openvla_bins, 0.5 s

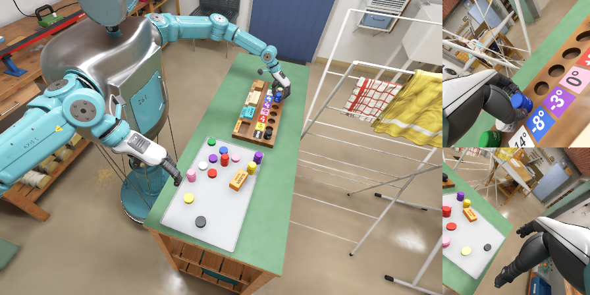R -165 63 569, -5 63 78, 95 27 -17, 96, tips 15 -12 123, 21 106 124, 4 106 125. L 306 -275 1189, -4 63 77, -87 -40 28, 28, tips 14 -24 124, 24 -68 125, 7 -67 125. Base. Camera 797, 4 -63 -78

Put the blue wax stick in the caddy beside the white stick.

128 128 128 128 128 128 255 128 128 128 128 128 128 128 128 128 128 130 131 128 128 128 34 130 127 129 128 128 129 128 128 128 128 128 128
